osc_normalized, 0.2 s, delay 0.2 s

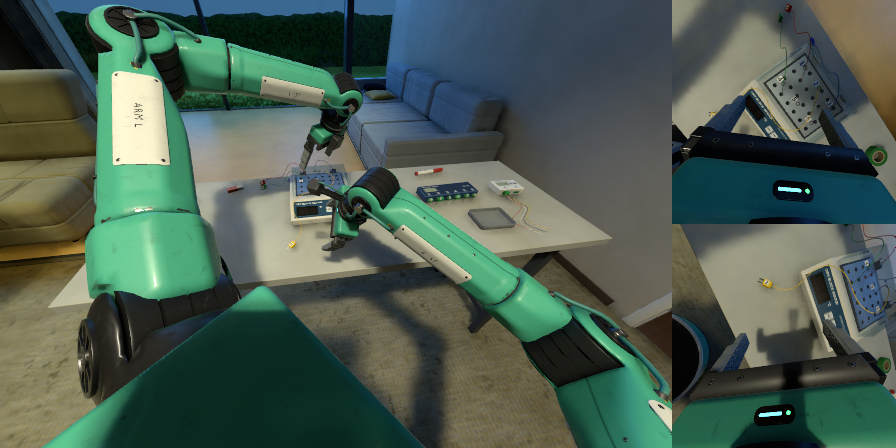R 417 361 123, 6 61 -79, 71 53 47, 110. L 553 544 199, -8 46 -88, 99 10 -3, 110. Camera 116 60 514, 54 50 -67, 68 -74 0

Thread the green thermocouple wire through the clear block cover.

done
